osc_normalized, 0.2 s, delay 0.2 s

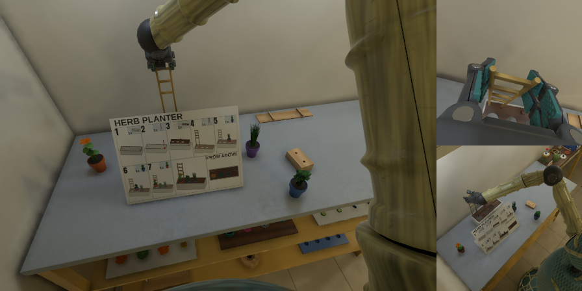R 948 23 344, 79 0 -61, 0 -100 -1, 58. Base. Head -12 43. Camera 131 -17 665, 71 -15 -69, -21 -98 0

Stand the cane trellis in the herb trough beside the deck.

[-0.002, 0.004, -0.027, 0.000, 0.000, 0.000, 0.11, 0.000, 0.000, 0.000, 0.000, 0.000]
